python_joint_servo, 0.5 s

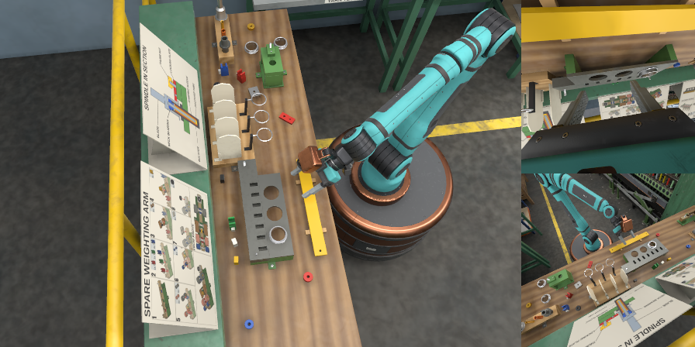R joints -7 -28 136 -35 23 42, 534 5 933, 80 -13 -58, 16 99 0, 76. Camera 975 458 2227, -24 -38 -89, -85 53 0
arm.servo_j([-0.116, -0.492, 2.368, -0.610, 0.404, 0.740])
arm.gripper.move(0.076)

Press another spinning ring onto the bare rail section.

arm.servo_j([0.182, -0.652, 2.442, -0.298, 0.437, 0.361])
